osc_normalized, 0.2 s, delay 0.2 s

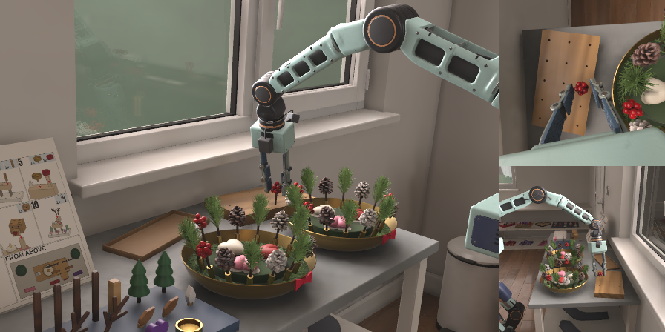R 698 -48 81, 8 -30 -95, -97 -24 -1, 39. Base. Camera -306 1209 596, 63 -72 -28, -74 -67 6

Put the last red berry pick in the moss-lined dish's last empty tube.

[0.000, 0.000, 0.000, 0.000, 0.000, 0.000, 0.62, 0.000, 0.000, 0.000]
